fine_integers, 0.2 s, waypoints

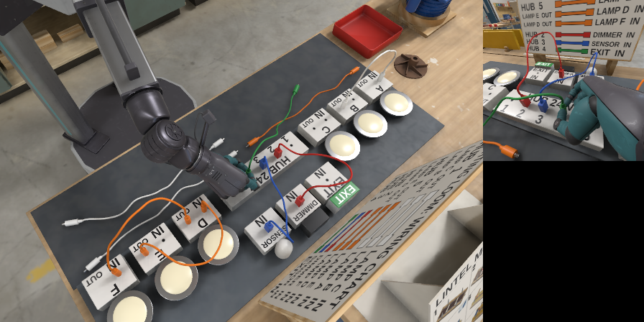R 727 -260 57, 19 61 -77, 93 -37 -6, 0, tips 19 36 103, 19 59 103, 7 33 70, -8 29 66, -17 29 61. Base. Camera 880 -593 769, -23 43 -87, 88 48 1
72730,-26023,5712,-21764,-14379,-7291,0,1905,3631,10338,1891,5854,10323,686,3261,6993,-781,2869,6610,-1725,2908,6110,0,0,0

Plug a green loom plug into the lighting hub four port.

72762,-25985,5526,-21761,-14371,-7282,0,1845,4034,10111,1991,5388,10125,635,3418,7799,-871,2978,6995,-1614,3089,6678,-5,-16,1
